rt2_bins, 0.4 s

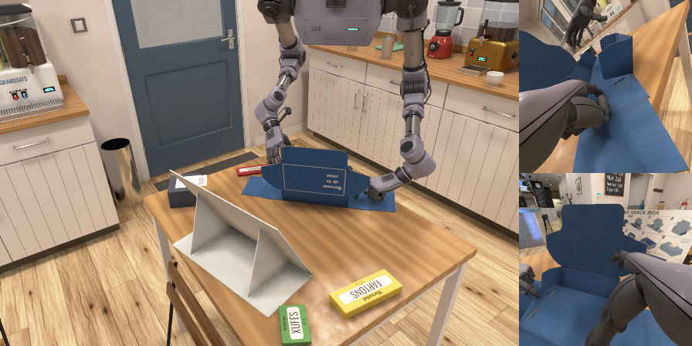R 201 -118 132, 7 59 -80, 99 3 11, 96, tips 15 -38 107, 29 132 105, 5 133 105, -19 133 102, -44 123 85. L 213 191 -3, 3 -19 -98, -21 96 -19, 0, tips 33 -78 94, 26 -110 121, 5 -41 64, -11 -38 59, -27 -36 55. Base. Camera 1413 148 810, -82 -27 -51, -29 96 -4

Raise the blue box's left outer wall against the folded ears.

0 140 132 102 124 159 129 0 128 128 128 128 128 128 128 128 128 128 128 128 128 128 128 128 128 128 128 128 128 255 128 128 128 128 129 128 128 128 128 128 128 128 128 128 128 128 128 128
